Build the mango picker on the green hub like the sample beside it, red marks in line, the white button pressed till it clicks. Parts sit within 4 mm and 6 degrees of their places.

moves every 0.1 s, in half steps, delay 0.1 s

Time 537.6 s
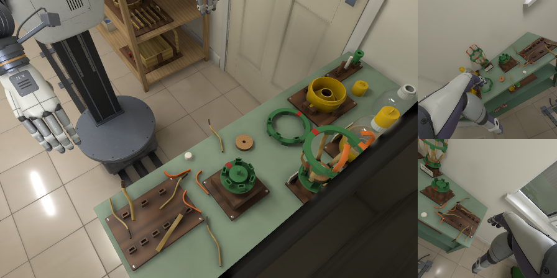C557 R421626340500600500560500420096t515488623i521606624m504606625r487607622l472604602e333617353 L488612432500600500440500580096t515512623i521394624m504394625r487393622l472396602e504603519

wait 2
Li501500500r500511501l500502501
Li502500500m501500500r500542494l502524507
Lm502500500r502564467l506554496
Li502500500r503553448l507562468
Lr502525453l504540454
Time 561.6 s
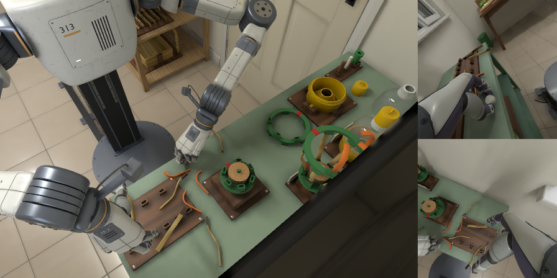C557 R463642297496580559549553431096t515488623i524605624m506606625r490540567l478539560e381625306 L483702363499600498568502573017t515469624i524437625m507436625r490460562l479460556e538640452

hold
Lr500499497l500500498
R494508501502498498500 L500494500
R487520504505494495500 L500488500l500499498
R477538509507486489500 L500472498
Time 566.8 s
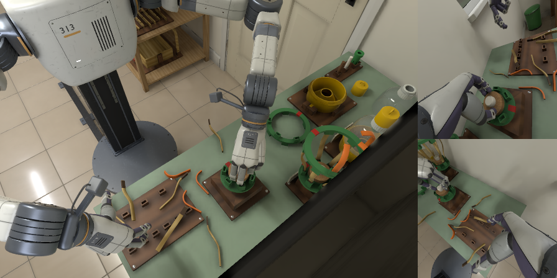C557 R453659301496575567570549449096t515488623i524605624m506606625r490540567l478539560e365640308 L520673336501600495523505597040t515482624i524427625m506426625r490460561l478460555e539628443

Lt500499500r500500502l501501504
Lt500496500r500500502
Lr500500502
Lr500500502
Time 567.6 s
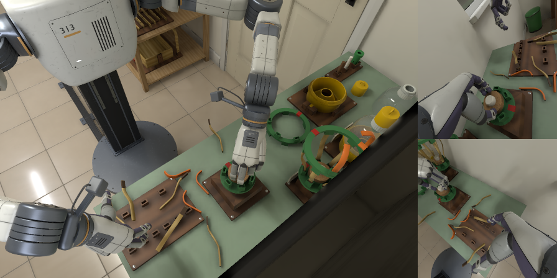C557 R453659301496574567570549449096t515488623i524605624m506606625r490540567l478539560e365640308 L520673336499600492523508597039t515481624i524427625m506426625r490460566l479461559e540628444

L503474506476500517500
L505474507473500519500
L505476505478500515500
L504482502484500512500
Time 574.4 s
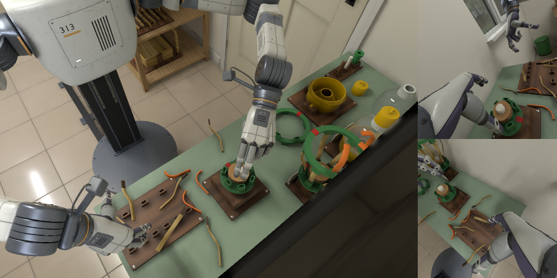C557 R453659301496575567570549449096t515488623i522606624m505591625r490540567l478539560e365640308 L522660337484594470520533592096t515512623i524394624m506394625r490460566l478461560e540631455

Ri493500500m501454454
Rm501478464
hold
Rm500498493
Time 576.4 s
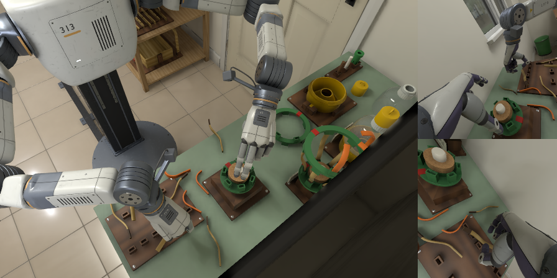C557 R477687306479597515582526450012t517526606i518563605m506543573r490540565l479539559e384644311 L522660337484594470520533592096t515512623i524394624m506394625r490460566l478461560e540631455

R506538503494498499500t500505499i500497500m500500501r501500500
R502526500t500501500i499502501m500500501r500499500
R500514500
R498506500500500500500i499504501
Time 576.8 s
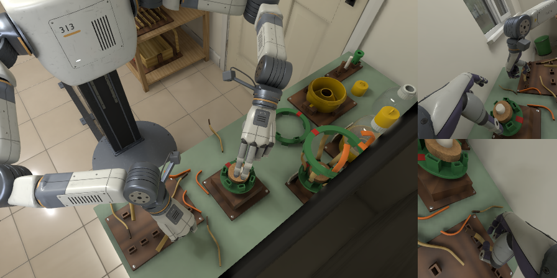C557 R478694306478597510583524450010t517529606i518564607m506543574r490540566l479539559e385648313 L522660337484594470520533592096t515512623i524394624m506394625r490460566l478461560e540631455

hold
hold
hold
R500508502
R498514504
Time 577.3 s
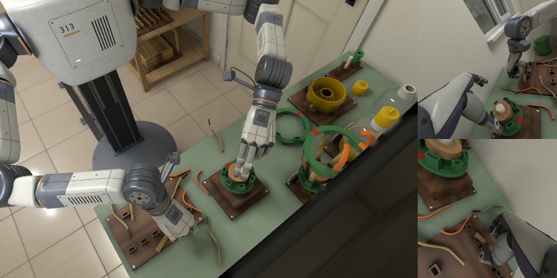C557 R478695306478597510583524450013t517527606i517567608m506543574r490540566l479539559e385649313 L522660337484594470520533592096t515512623i524394624m506394625r490460566l478461560e540631455

R494522503498500498500
R494524503
R494524503
R496520501
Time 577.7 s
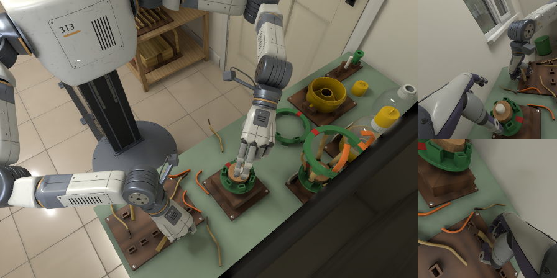C557 R477699307479597510584523450013t517527606i517567608m506543574r490540566l479539559e383651314 L521660337484594470520533592096t515512623i524394624m506394625r490460566l478461560e540631455

R496516501
R498512500
hold
hold
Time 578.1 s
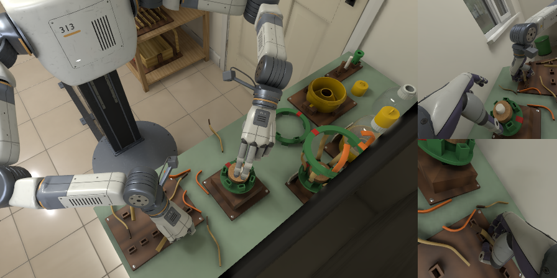C557 R476702307479597510583523450013t517527606i517567608m506543574r490540566l479539559e382652314 L522660337484594470520533592096t515512623i524394624m506394625r490460566l478461560e540631455

hold
Rt501505500i501495500
hold
Ri501495500
Rt500502500i500495500
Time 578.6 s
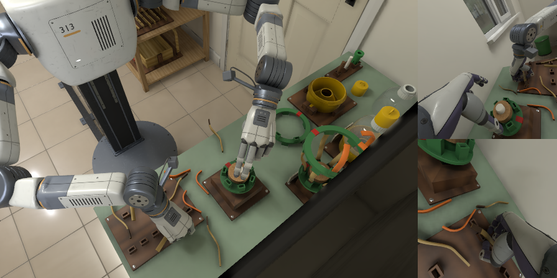C557 R476702307479597510583523450007t518531606i518563608m506543574r490540566l479539559e382652314 L522660337484594470520533592096t515512623i524394624m506394625r490460566l478461560e540631455

Ri500495500
Rt500498500i501495500
Rt500496500i501495500
Ri501495500
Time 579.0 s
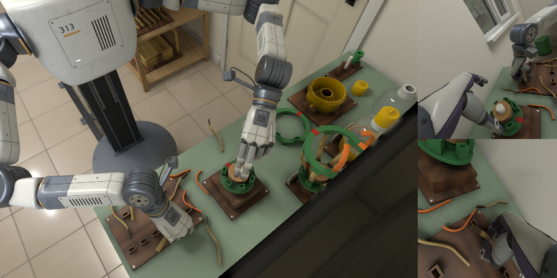C557 R476702307479597510583523450005t518531606i519558608m506543574r490540566l479539559e382652314 L522660337484594470520533592096t515512623i524394624m506394625r490460566l478461560e540631455

Ri500495500
Rt500501500i500499500
Rt500504499i500498498m500500498r500501499l500500499
Rt501506498i501497497m500500497r500500497l500500497
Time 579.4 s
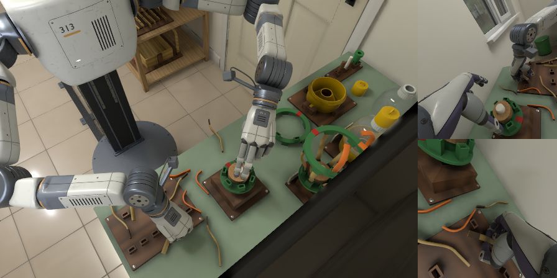C557 R476702307479597510583523450005t517528606i519554608m506543574r490540566l479539559e383652314 L522660337484594470520533592096t515512623i524394624m506394625r490460566l478461560e540631455

Rl501500497
Rt500504499i501495498m500500497r500500497
R500500502t500502499m500500497r500500497l501501497
Rt499500500i500497499m500500497
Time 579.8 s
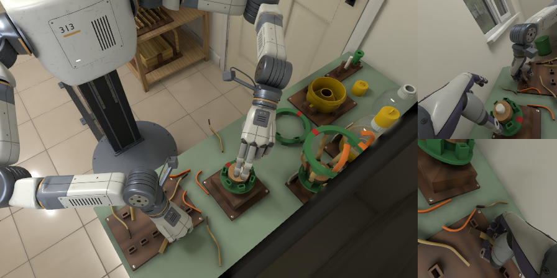C557 R476702307479597510583523450002t518533606i519555608m507543571r490540563l479539556e382652314 L521660337484594470520533592096t515512623i524394624m506394625r490460566l478461560e540631455

Rm500500497r500501498l500501498
R500500500i500496498 Lt500495501i500508501m501506500
R500496500 L496502499501504496500t500489501i500516501m501512500
R500486500 L492502499501506492500t500485501i500515501m500512500
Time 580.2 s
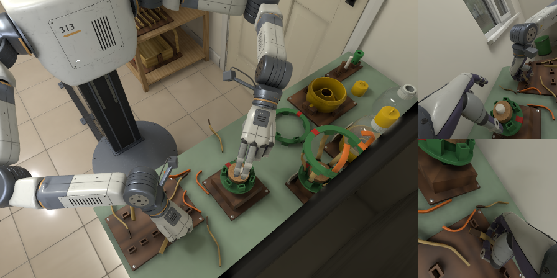C557 R476702307479597510583523450003t517532606i519555609m507544567r490541560l479540554e382652314 L521660337484594470521533592091t515507624i523403625m506400625r490460566l478461560e540631455

R500470500 L486506498500512486500t500487500i500513500m500512500
R498452500 L482508500499516480500t499488500i500513500m500512500
R500428500500502498500 L478512499499522474500t499487500i500512500m500512500
R500412500500506498500 L476512499500526470500t500486500i500512500m500512500e500492482
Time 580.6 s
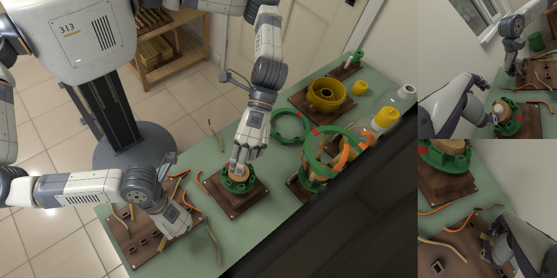C557 R476693307480597510583522449003t517532607i519555608m507544567r490541560l479540554e383648312 L519662337494595471534530589058t515491624i524420625m506415625r490460566l478461560e540631453

R500412500502508498500 L472512498500528470500t500489500i500512500m500512500e501488480
R500426500502508498500 L472510500500528470500t500490500i500512500m500512500
R502434500501508496500 L474510501500526468500t500491500i500511500m500512500
R502436502501508496500 L474512501500528468500t500491500i500505500m500511500
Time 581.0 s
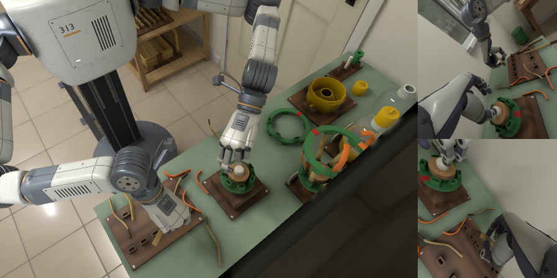C557 R476679307482598511581521446003t517532607i519555608m507544567r490541560l479540554e383643311 L514664337506595471553522582034t515479624i524432625m506428625r490460566l478461560e540629450

R500436502502510496500e509478495 L474512499498528467500t500492500i500503500m500505500
R500438500502510496500e508482497 L476510499498528469500t500496500m500504500
R502438500502510496500 L476508499498528469500t500500499i500501500m500501500
R502434502501512496500 L476508499500528470500t501495499i500504499m500504499r500500499l501499499
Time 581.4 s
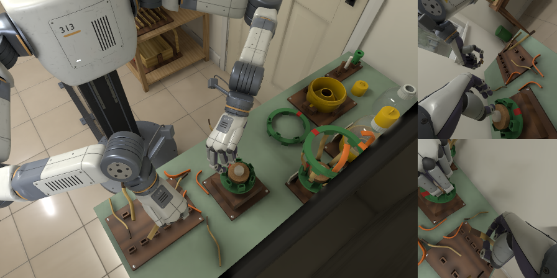C557 R477665308486598514578519440003t517532607i519555608m507544567r490541560l479540554e385637309 L509666337523591466573507568019t515471624i524437625m506436625r490460566l478461560e540628446

R502426502501520494500 L478508499498528469500t501500500i500501500m500501500l501500500
R502420502503528490500 L478508499498528469500t501494499i500503499m500503499l501500499
R502434502506534487500 L478508501498528469500t501489497i499505499m500505498r500500497l500500498
R501454504506536487500 L476506499498528469500t499500500i500499500m500499500r500500501l500500501
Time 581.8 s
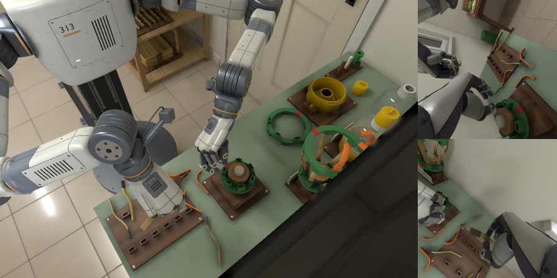C557 R477652308493598517569517430003t517532607i519555608m507544567r490541560l479540554e386632309 L506667337533586460584493555014t516468624i524439625m506439625r490460566l479461559e540627443

R499478504504536486500 L476506499498530469500r500500501l500500501
R501492504504536486500 L478506497498530469500t499507502
R501500504504538486500 L478504497498528469500
R501502504506538485500e503520504 L478504499498528469500
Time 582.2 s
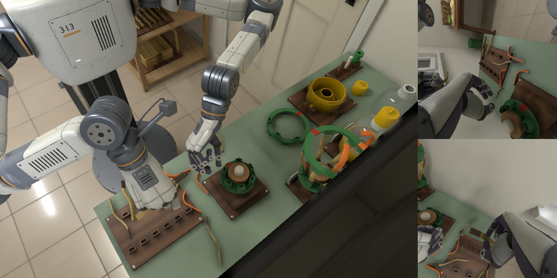C557 R478647309509598520548513413003t517532607i519555608m507544567r490541560l479540554e386632309 L501668336542575450590473535016t515469624i524438625m506437625r490460566l479461559e539626439

R501508504504538484500 L478504499498528471500
R501516504504538486500 L478504499498528471500
R503526506504538486500 L478502497498528469500
R501532506506536487500e492510501 L478502497498528469500e497482477
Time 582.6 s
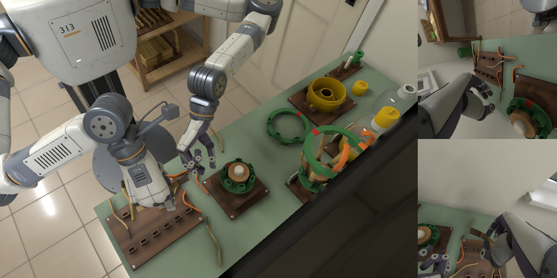C557 R479650310524595518525512404003t517532607i519555608m507544567r490541560l479540554e387636310 L497669335546565440587455519017t515469624i524438625m506437625r490460566l478461559e538625435

R501536506504534486500e490506499 L478500497498530469500
R499532504504530488500e490504499 L478500497498528469500
R501528504503522492500e496502499 L476500497498530469500
R500518502503514494500e494494497 L478498495498528469500
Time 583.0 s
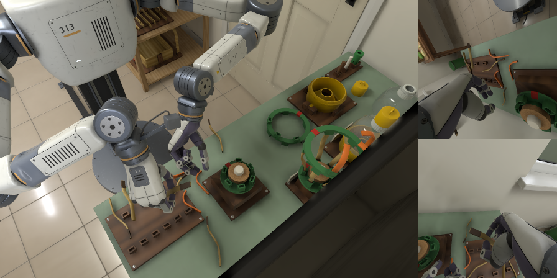C557 R480656311535592515506513401003t517532607i519555608m507544567r490541560l479540554e385637310 L493668334546554429578437503017t515469624i524438625m506437625r490460566l478461559e537621431

R500508500 L478498497498528469500
L476496497498528469500
L474496497498528469500
L474496497498528469500
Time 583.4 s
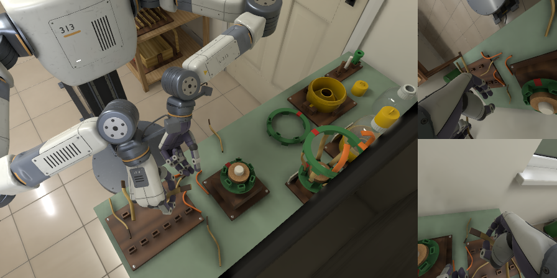C557 R480657311537592514504514401003t517532607i519555608m507544567r490541560l479540554e384637309 L489667333542545421565424492017t515469624i524438625m506437625r490460566l478461559e536619427

L474496497498528469500
L476494497498528467500
L476492497498526467500
L474492497498526467500
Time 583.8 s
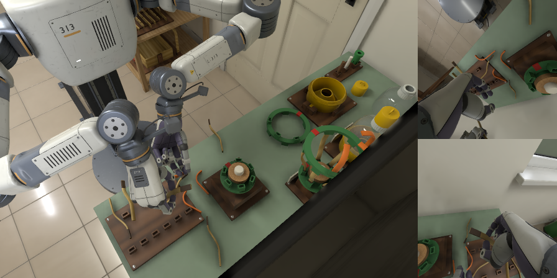C557 R480657311537592514504514401003t517532607i519555608m507544567r490541560l479540554e384637309 L483666332534534412541411482017t515469624i524438625m506437625r490460566l478461559e533616421

L474492497500526468500
L472492496500526468500
R500500500500502500500 L472490496500526468500
L472488498498526467500
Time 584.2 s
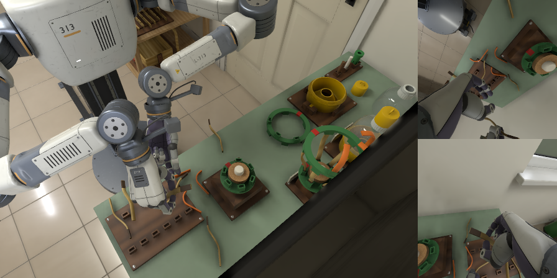C557 R480657311537592514504514401003t517532607i519555608m507544567r490541560l479540554e384637309 L478664331526528407520405477017t515469624i524438625m506437625r490460566l478461559e531612417

L472488498500526468500
L470488498500526468500
L470488498500524468500
L470488496500522468500
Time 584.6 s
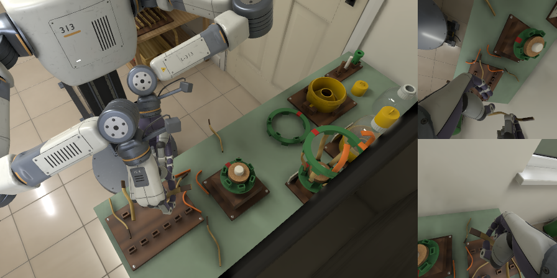C557 R480657311537592514503514401003t517532607i519555608m507544567r490541560l479540554e385637309 L471661331513522403491403477017t515469624i524438625m506437625r490460566l478461559e526606410

L476490485502518472500
L483494474501514478500
L490500465500510486500
L495506461501506492500
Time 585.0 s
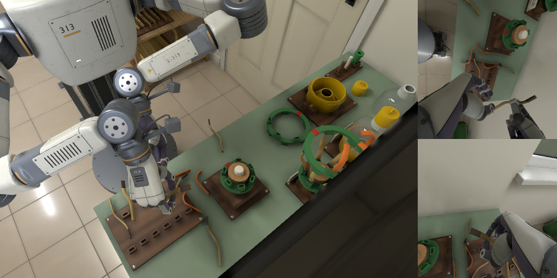C557 R480657311537592514503514401003t517532607i519555608m507544567r490541560l479540554e385636309 L467660327507521402474406478017t515469624i524438625m506437625r490460566l478461559e522603405

L498506466
L501506476
L502502488
hold
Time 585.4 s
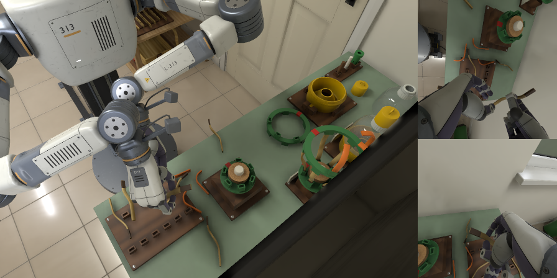C557 R480657311537592514503514401003t517532607i519555608m507544567r490541560l479540554e385636309 L466661321506521402471407478017t515469624i524438625m506437625r490460566l478461559e519603402

L500500500
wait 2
L499504492498494498500
L496506483495488495500
L493510473493482493500
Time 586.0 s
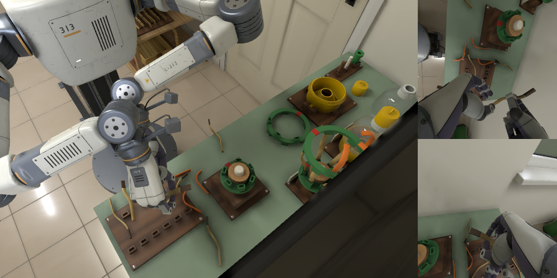C557 R480657311537592514503514401003t517532607i519555608m507544567r490541560l479540554e385636309 L467661321507521402471407478017t515469624i524438625m506437625r490460566l478461559e518604401

L494512469493480493500
L498512467497486496500
L502508470498492498500
L505504478
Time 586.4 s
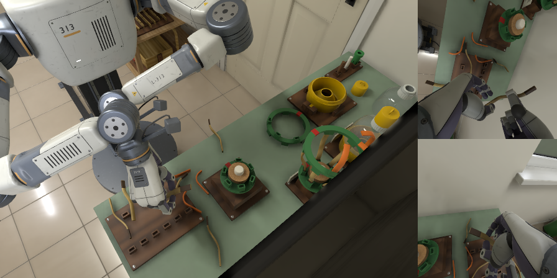C557 R480657311537592514503514401003t517532607i519555608m507544567r490541560l479540554e385636309 L466663314519516403470407478017t515469624i524438625m506437625r490460566l478461559e511607393

L504502484
hold
hold
hold
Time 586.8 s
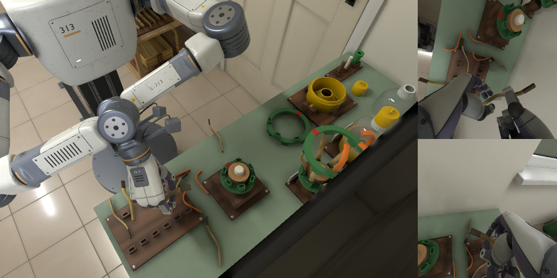C557 R480657311537592514503514401003t517532607i519555608m507544567r490541560l479540554e385636309 L467663311520516403470407478017t515469624i524438625m506437625r490460566l478461559e510607392

Lt500495500i500504500m500504500
hold
Lt500495500i500504500m500505500
Lt500496500i500504500m500505500
Lt500496500i500504500m500505500
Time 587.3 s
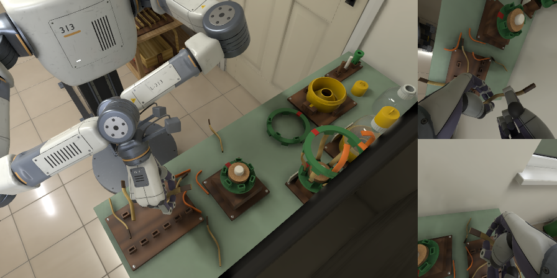C557 R480657311537592514503514401003t517532607i519555608m507544567r490541560l479540554e385637309 L467663312520516403470407478007t515464624i524442625m506442625r490460566l478461559e510607392

Lt500496500i500505500m500505500
Lt500496500i500505500m500505500
Lt500499500i500502500m500501500
Lt503477490i497510495m499510494r500499499l500500499
